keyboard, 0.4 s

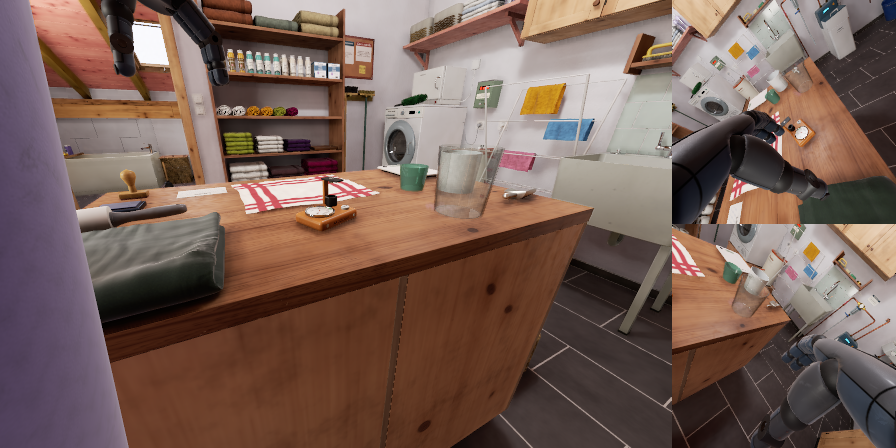R 177 -45 124, 0 100 0, 73 0 69, 83, tips 17 -11 104, 26 92 107, 7 92 107. L -191 -56 320, 0 100 0, -73 0 -69, 81, tips 37 -2 106, 26 -98 105, 7 -98 105. Camera 192, 0 39 92, 100 0 0

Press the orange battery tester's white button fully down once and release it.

L> x57 thumb -10 -57 -33 index 0 -16 -12 middle 0 -16 -12
